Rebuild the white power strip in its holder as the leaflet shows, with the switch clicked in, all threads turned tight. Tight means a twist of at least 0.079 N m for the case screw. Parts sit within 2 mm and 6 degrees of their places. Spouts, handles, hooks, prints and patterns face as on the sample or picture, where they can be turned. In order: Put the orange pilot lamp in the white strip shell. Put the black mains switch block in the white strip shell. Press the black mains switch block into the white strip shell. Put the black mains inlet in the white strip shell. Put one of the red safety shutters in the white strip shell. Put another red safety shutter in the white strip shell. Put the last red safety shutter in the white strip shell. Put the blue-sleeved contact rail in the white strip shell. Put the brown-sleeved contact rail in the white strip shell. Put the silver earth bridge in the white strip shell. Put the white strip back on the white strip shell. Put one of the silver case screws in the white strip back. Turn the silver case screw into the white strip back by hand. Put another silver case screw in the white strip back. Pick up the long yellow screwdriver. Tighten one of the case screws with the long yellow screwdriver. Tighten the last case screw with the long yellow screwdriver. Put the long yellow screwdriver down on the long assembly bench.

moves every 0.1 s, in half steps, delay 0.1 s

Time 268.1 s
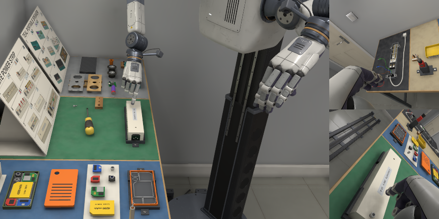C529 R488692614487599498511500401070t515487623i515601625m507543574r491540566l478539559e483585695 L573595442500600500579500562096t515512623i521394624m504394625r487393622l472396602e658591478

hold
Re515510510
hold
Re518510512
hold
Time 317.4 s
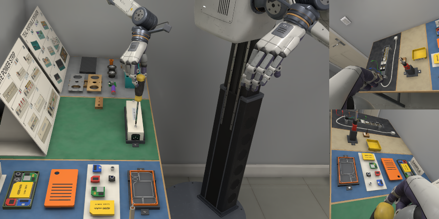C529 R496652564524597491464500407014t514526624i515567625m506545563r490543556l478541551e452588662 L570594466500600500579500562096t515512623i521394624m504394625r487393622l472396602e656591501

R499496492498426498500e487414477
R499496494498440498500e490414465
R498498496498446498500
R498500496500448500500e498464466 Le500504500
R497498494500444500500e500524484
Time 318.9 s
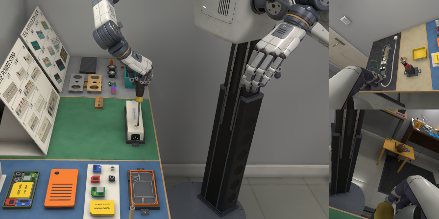C529 R496651562501597526600498504014t514526624i515567625m506545563r490543556l478541551e457589625 L570595465500600500579500562096t515512623i521394624m504394625r487393622l472396602e655591501

R500500500500454502500
hold
R498500500500492502500
Rt502525492
hold
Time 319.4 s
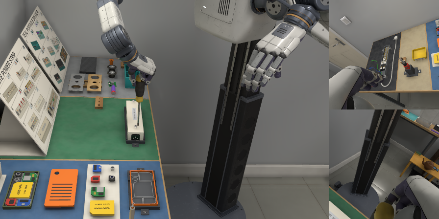C529 R496651562492596526595499532014t514526624i515567625m506545563r490543556l478541551e461587614 L570595466500600500579500562096t515512623i521394624m504394625r487393622l472396602e655591501

hold
R498500504
R495500509
R491502511
R491504511
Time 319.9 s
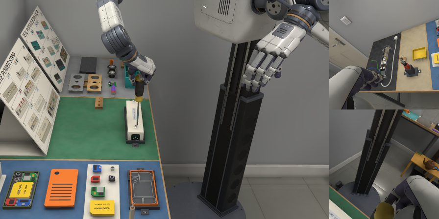C529 R495651563492596526595499532014t514526624i515567625m506545563r490543556l478541551e461587615 L570595466500600500579500562096t515512623i521394624m504394625r487393622l472396602e655591501

R493508509
R496512504
R500512502500506500500
R500510500500512500500
R498506500500532500500e487498528
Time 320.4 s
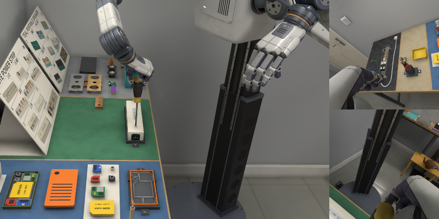C529 R494653564493596526596499528014t514526624i515567625m506545563r490543556l478541551e460588617 L570595466500600500579500562096t515512623i521394624m504394625r487393622l472396602e655591501

R496504500500556500500
R494504503500586500500
R495504505500608498500e465506611
R493504507498624500500
R495504509498628500500e472484638
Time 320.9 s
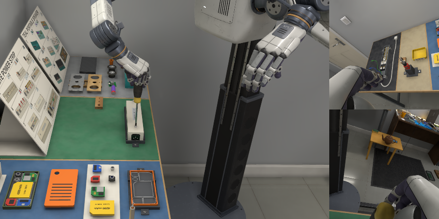C529 R494654564511596524592500460014t514526624i515567625m506545563r490543556l478541551e453588637 L570595466500600500579500562096t515512623i521394624m504394625r487393622l472396602e655591501

R499504508498618500500t503525491e482480621
R501504506500600498500e488466590
R500504504500584498500
R498504502500574500500e494452539
R500504502500568500500e496448519
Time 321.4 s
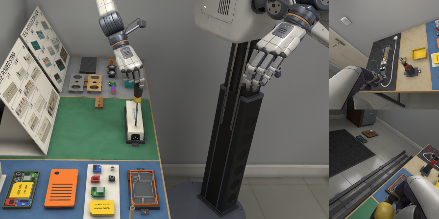C529 R494654565525596508533500406014t514526624i515567625m506545563r490543556l478541551e450580657 L570595466500600500579500562096t515512623i521394624m504394625r487393622l472396602e655591501

R502504504500558500500
R505504505500554498500
R503504506500554500500
R502504504500564500500
R500504504500578502500
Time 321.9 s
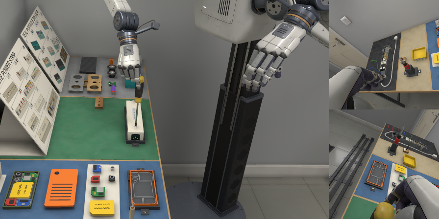C529 R495654565526596496487499401014t514526624i515567625m506545563r490543556l478541551e451582663 L570595466500600500579500562096t515512623i521394624m504394625r487393622l472396602e655591501

R500504504500592502500e517588506
R502504502500606502500
R506504499500618500500e524594427
R506502497498618500500
R506502497500608500500e538582391
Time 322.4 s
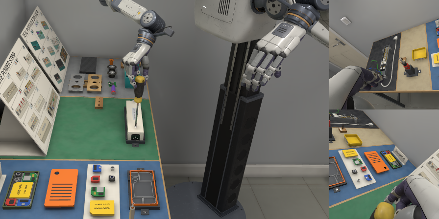C529 R495654565514596477416499446014t514526624i515567625m506545563r490543556l478541551e456603654 L570594466500600500579500562096t515512623i521394624m504394625r487393622l472396602e655591501

R504502500500582502500
R504502500502556502500
R502502502500528502500
R500502502500512500500
hold
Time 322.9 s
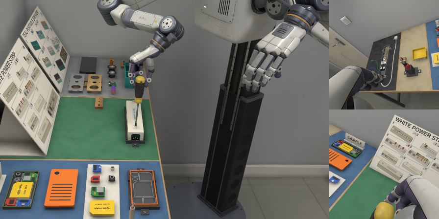C529 R496654565503596473401498485014t514526624i515567625m506545563r490543556l478541551e462613641 L570595466500600500579500562096t515512623i521394624m504394625r487393622l472396602e655591501

hold
hold
R500496498
R500490498502498500500
R500486498500488500500
R500484500500472500500e480470522
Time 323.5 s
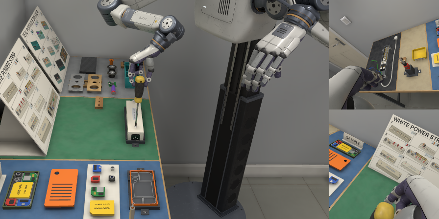C529 R495653565503596474401499485014t514526624i515567625m506545563r490543556l478541551e461612641 L570595466500600500579500562096t515512623i521394624m504394625r487393622l472396602e655591501

R496490500500446500500e468452556
R496494498500422500500e463436581
R494500499500398498500
R496500496502386498500e471416598
R496498496500388498500
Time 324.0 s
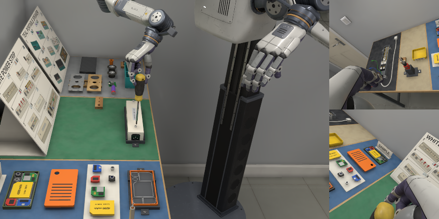C529 R495652565517597480426500433014t514526624i515567625m506545563r490543556l478541551e454598659 L570595466500600500579500562096t515512623i521394624m504394625r487393622l472396602e655591501

R497496492500394498500e482414534
R497498492498408498500e484416504
R497496490498422498500e485410474
R499498494498434498500e488418465
R497496494500440500500
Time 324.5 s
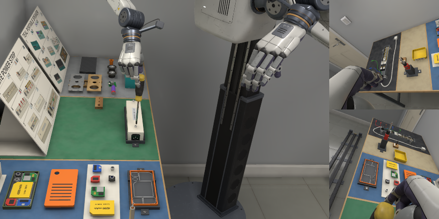C529 R495652564526596498489500401014t514526624i515567625m506545563r490543556l478541551e451581661 L570595466500600500579500562096t515512623i521394624m504394625r487393622l472396602e655591501

R497500494500440500500e498476462
R499500494500436500500e501530476
R504500496500432500500e506570479
R504498496500428500500e509576471
R504498496500414500500
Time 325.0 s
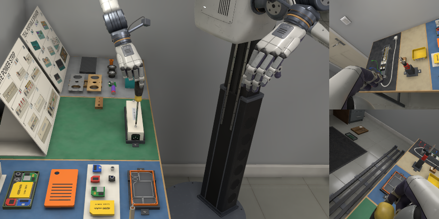C529 R495651563524597511540501408014t514526624i515567625m506545563r490543556l478541551e450580654 L570595466500600500579500562096t515512623i521394624m504394625r487393622l472396602e655591501

R505500493500394500500
R509500491500380500500e522520379
R509500491500376500500e531506366
R507500495500384500500e534496381
R506500497500394500500e538494395
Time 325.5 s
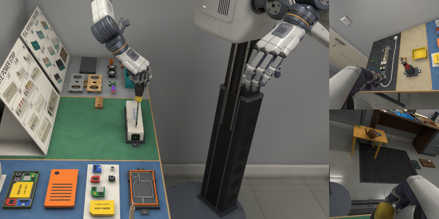C529 R496651562505597526598500480014t514526624i515567625m506545563r490543556l478541551e456588626 L570595466500600500579500562096t515512623i521394624m504394625r487393622l472396602e655591501

R504498502500420502500e531484418
R502498502500446502500
R500500502500472502500
R498502500500488502500
R498500500
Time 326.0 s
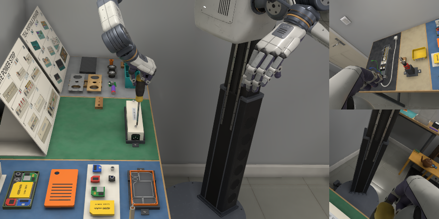C529 R496651562492597525595500531014t514526624i515567625m506545563r490543556l478541551e461587615 L570595466500600500579500562096t515512623i521394624m504394625r487393622l472396602e655591501

hold
hold
R499500506
R497502512
R498504514
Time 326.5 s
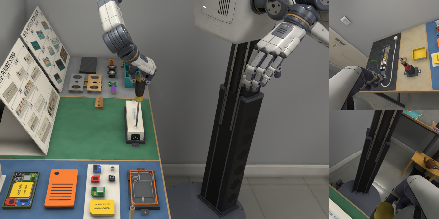C529 R496651562491596525595501532014t514526624i515567625m506545563r490543556l478541551e461586615 L570595466500600500579500562096t515512623i521394624m504394625r487393622l472396602e655591501

R497506510
R499510506
R500514502500502500500
R500512500500510500500e497502508
R500508498500524500500e492498517
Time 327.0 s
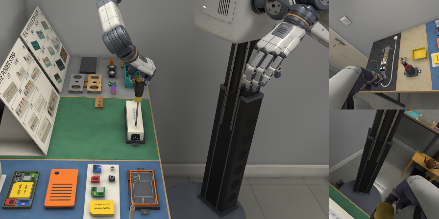C529 R496653564491597525595501531014t515526624i515567625m506545563r490543556l478541551e460587617 L570595466500600500579500562096t515512623i521394624m504394625r487393622l472396602e655591501

R498504498500550500500e483502540
R496504498500574500500
R492504499500600500500e467506594
R492504501500616500500e465498617
R492504501500626500500e469488628
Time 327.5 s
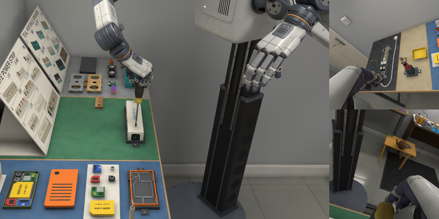C529 R495654564505596526597501477014t515526624i515567625m506545563r490543556l478541551e454588633 L570595466500600500579500562096t515512623i521394624m504394625r487393622l472396602e655591501

R494504503498624498500e478482621
R494502503498606500500e485468594
R496504502498586500500e490456566
R496504502500576500500
R496504502500570500500e495448527
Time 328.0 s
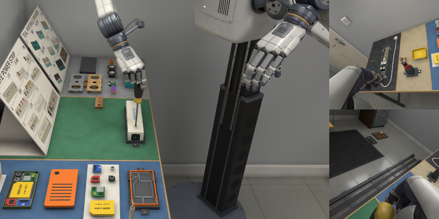C529 R495654564523597512543501410014t515526624i515567625m506545563r490543556l478541551e450579653 L570594466500600500579500562096t515512623i521394624m504394625r487393622l472396602e655591501

R498504504500564500500
R500504504500558500500
R500504504500556498500
R500504504500558500500
R498504504500572500500e511574529
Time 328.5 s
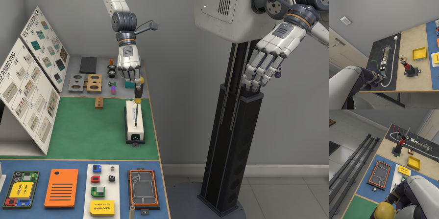C529 R495654564527596499494501400014t515526624i515567625m506545563r490543556l478541551e450580660 L570595466500600500579500562096t515512623i521394624m504394625r487393622l472396602e655591501

R498504504500588502500
R498504504500606502500e516588484
R500504504500618502500
R500502504500618502500e525586417
R502502504500610500500
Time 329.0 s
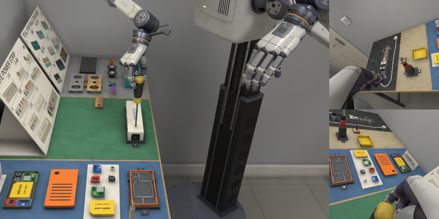C529 R494654564518596481425501434014t515526624i515567625m506545563r490543556l478541551e454600654 L570594466500600500579500562096t515512623i521394624m504394625r487393622l472396602e655591501

R502502502500588502500e532564412
R502502502500562502500
R502502502502536502500
hold
hold
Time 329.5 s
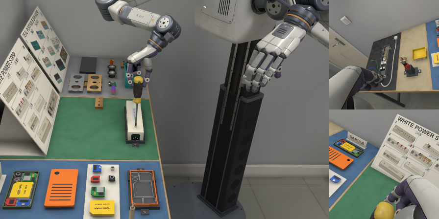C529 R494654565505596474401501484014t515526624i515567625m506545563r490543556l478541551e460609642 L570595466500600500579500562096t515512623i521394624m504394625r487393622l472396602e655591501

R498502500
R498502500500500500500
hold
R500496500
R500490500500498500500
R500486498500488500500
